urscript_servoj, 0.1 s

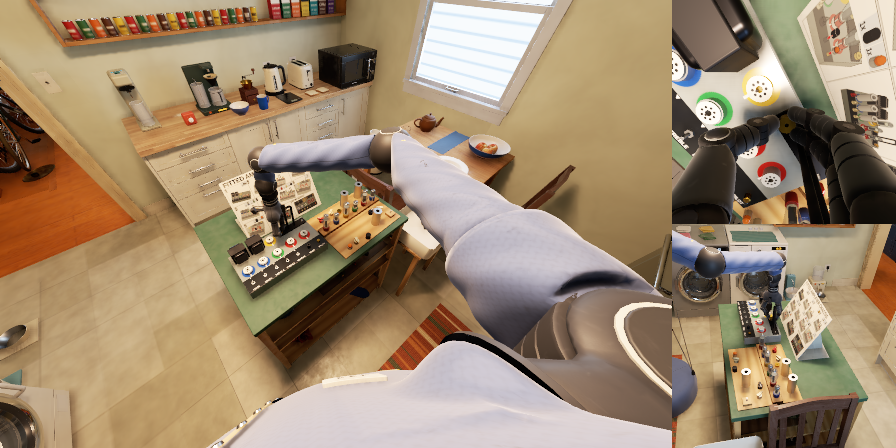R joints 78 14 -97 76 -76 -9 160, 834 43 928, 0 1 -100, 99 -15 0, 11, tips 0 -17 176, 15 14 177, -15 19 178. Torso joints 902. Base. Head -17 49. Camera 150 -11 1717, 62 -20 -76, -29 -96 1
servoj([1.3661, 0.2369, -1.6964, 1.3179, -1.3339, -0.1534, 2.7993])
rq_move(236)
set_thumb([0.000, -0.017, 0.176])
set_index([0.015, 0.014, 0.177])
set_middle([-0.015, 0.019, 0.178])
set_torso([0.902])
set_base([0.000, 0.000, 0.0000])
set_head([-0.2944, 0.8473])

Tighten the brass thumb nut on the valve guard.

servoj([1.3690, 0.2384, -1.7008, 1.3176, -1.3319, -0.1490, 2.7634])
rq_move(231)
set_thumb([0.000, -0.018, 0.175])
set_index([0.015, 0.016, 0.176])
set_middle([-0.015, 0.021, 0.177])
